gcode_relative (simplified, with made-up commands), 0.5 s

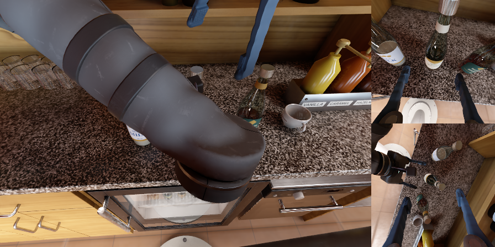R 384 -103 344, 28 11 -95, 84 45 30, 124. L 354 -71 134, 67 -7 -74, -10 -100 0, 124. Camera 97 -10 474, 65 -8 -76, -12 -99 0

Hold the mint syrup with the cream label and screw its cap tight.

T1 G91 G1 X-0.2 Y0.0 Z0.3
T2 G91 G1 X-0.9 Y-0.2 Z-0.2
